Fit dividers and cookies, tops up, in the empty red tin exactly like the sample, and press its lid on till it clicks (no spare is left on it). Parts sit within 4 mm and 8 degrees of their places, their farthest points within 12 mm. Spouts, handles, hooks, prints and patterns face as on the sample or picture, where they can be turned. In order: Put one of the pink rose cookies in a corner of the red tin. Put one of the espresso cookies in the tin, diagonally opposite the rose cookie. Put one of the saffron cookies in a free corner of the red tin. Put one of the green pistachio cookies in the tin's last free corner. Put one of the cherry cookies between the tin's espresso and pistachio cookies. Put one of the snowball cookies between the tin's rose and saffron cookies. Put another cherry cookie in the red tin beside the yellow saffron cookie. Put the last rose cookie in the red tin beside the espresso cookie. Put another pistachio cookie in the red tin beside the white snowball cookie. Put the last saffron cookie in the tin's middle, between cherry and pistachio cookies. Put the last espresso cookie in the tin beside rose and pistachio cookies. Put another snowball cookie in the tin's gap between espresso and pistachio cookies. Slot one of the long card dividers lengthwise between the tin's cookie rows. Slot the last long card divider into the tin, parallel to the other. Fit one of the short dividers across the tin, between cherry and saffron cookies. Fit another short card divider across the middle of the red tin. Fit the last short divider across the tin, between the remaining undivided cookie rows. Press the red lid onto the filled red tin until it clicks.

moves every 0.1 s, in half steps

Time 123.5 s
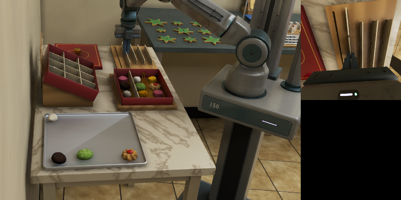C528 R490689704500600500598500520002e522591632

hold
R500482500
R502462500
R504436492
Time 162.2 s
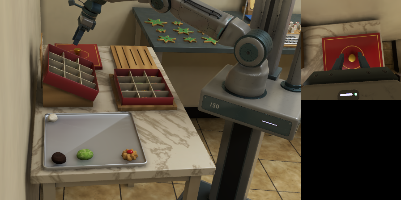C528 R434677697460591492480499598043e524605647

R504514502
R508530504
R508548506
R504554504
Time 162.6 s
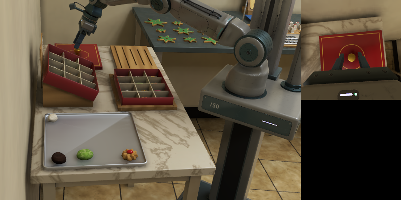C528 R435683697460591492480499598043e524607647

R502546502
R502532500
R502516500
hold
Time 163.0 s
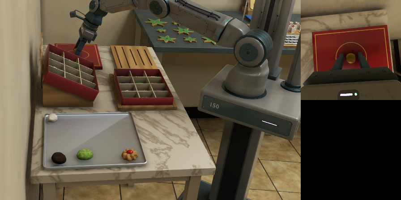C528 R435691698459591492480499598043e523611648

hold
R500498500500500498492
hold
hold
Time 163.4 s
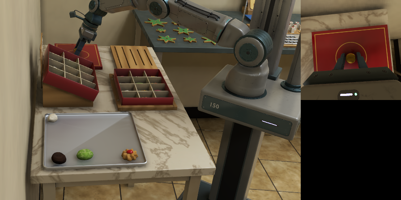C528 R435691698460591492480500598035e523611648

R500500500500500500492
hold
R500500500500500502492
hold
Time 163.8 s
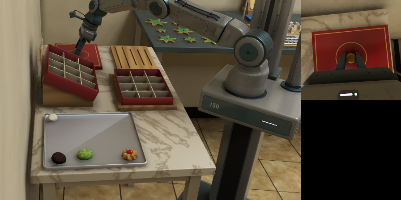C528 R435691698460591492480500598029e523611648

hold
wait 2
R500482500
R504462500
R518434501
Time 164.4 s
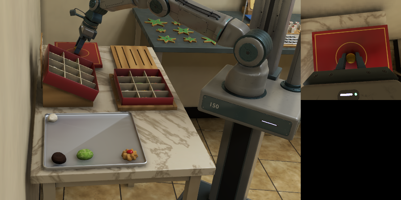C528 R435687698460591492480499598029e524608648

R538420505e517420483
R568430510
R594456511
R608478508
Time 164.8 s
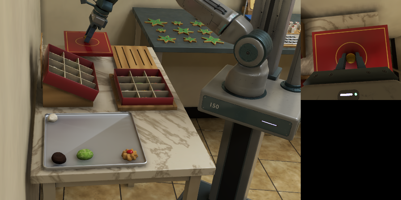C528 R448674699459591493480499598029e530589645

R612492504500500498500
R612498490
R609500474
R600498451
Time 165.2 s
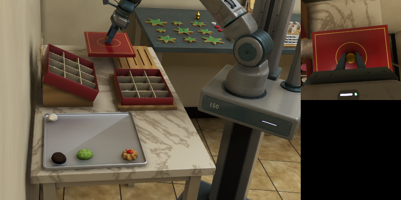C528 R472673698459591493480499598029e542572644

R588498431
R569500416
R553500402
R537500395
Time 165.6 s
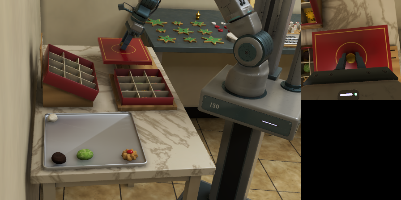C528 R487673681460591493480499598029e552558636

R524500391
R517500395
R511498406
R508498430
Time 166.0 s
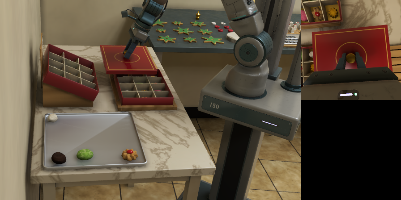C528 R491673658460591493480499598029e558551627

R505500456
R503500480
R502498492
hold
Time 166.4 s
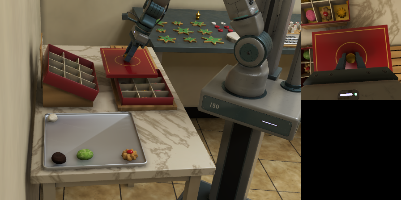C528 R492673652460591493480499598029e559549625

hold
hold
R500500500
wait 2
R500498500
hold
R502498498
R508500488
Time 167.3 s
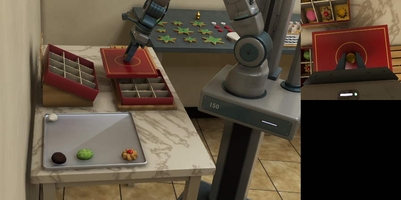C528 R492673652460591493480499598029e559549625

R517500473
R530502451
R542502433
R549504422
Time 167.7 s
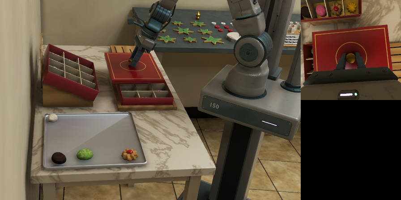C528 R499674640460591493480499598029e564546622

R551506418e531480481
R546510426
R536516441
R523522465
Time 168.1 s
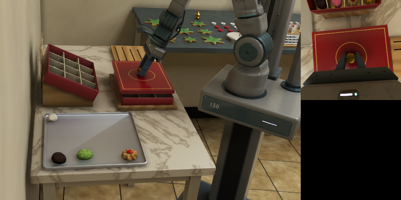C528 R508676626460591493480499598029e569543620

R512526486
R502526496
R500524500500502500500
R498520500
